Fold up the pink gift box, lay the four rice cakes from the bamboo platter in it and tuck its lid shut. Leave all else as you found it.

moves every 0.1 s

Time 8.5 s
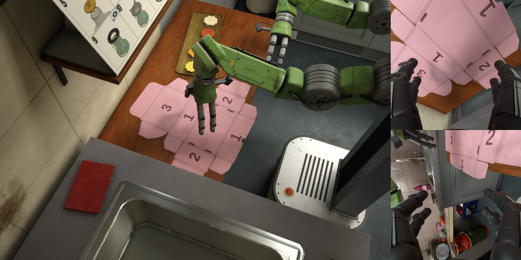C558 R565715445474544414512590542095t518445647i518556647m482556647r482444647e655686475 L504722404492600497532500405126t518574647i518427647m482427647r482574647e583675390

R501503500e499503500 L501502500e499503500
R501510499e499511500 L501510499e499510500
R501518499e499518500 L501518499e499518500
R501523500e499522500 L501523500e500522500
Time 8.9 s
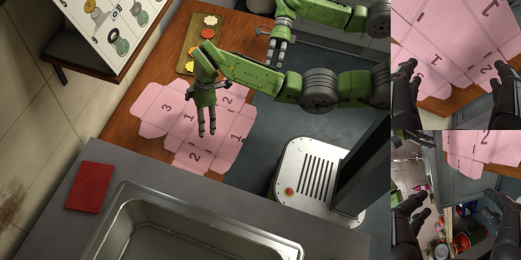C558 R565721445474544414512590542095t518445647i518556647m482556647r482444647e655690475 L504728404492600497532500405126t518574647i518427647m482427647r482574647e583679390

R501524501e499523500 L501524500e500523500
R501521501e499522500 L501521500e499522500
R501514500e499518500 L501514500e499518500
hold
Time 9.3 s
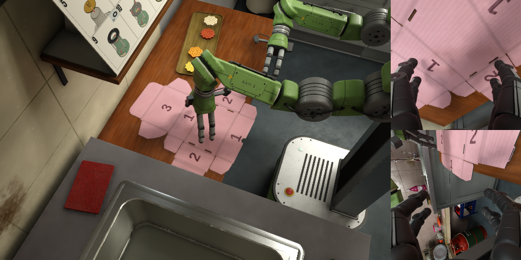C558 R565729445474544414512590542095t518445647i518556647m482556647r482444647e655699475 L504736404492600497532500405126t518574647i518427647m482427647r482574647e583688390

hold
hold
hold
hold
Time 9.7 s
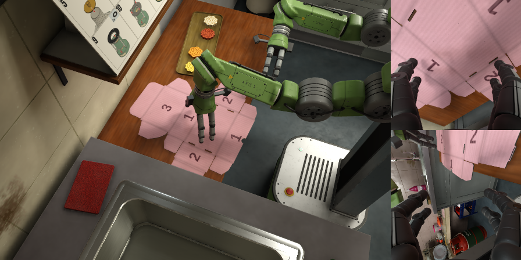C558 R565728445474544414512590542095t518445647i518556647m482556647r482444647e655699475 L504736404492600497532500405126t518574647i518427647m482427647r482574647e583688390

R501501500 L492502505
R501502500 L482505510
R501503499 L473507513
R501503499 L469509515
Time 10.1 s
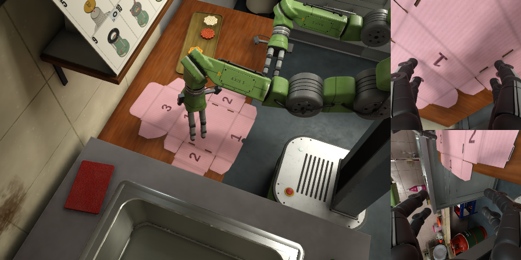C558 R565729445474544414512590542095t518445647i518556647m482556647r482444647e655700475 L495738408492600497532500405126t518574647i518427647m482427647r482574647e576686392

R501504499 L467510517
R502504500499500500500 L468511516
R502504500 L474510513
R502505499 L481510510
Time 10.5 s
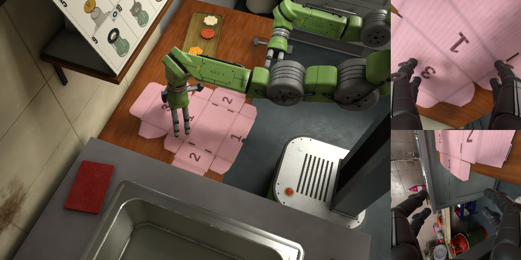C558 R565731445474543413512590541095t518445647i518556647m482556647r482444647e655700475 L483743414493600497532500405126t518574647i518427647m482427647r482574647e563679397

R502505498499500501500 L490510506
R502505499 L497511502
R502505499 L500511500
R502505499 L502509499
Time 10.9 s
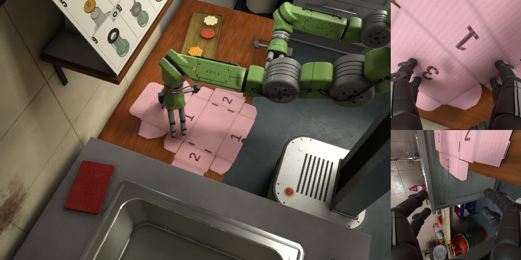C558 R566734444474542413511591540095t518445647i518556647m482556647r482444647e656701475 L480747415492600498532500405126t519575646i518426646m482427647r482574647e560677398

R501506499 L504509499500499500500
R500506499499500500500 L506510500500498499500
R500505499 L511510500501495497500
R501504499 L517510501501492496500t501498501
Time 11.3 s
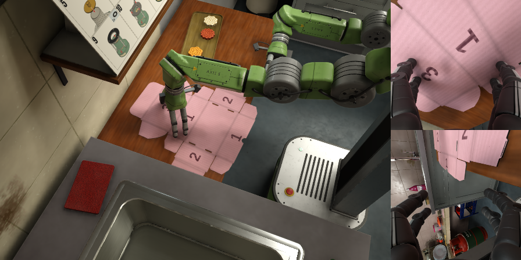C558 R566736444474541413511591539095t518445647i518556647m482556647r482444647e655701475 L482747416494600498536500407126t517577645i518425646m482426646r482574647e560677398

R501504500 L520509501501491496500i500501501
R502504500 L521509502502490496500t502496502
R501503499 L520509501502491496500i500503502
R501502499 L517509501501493497500t502495502
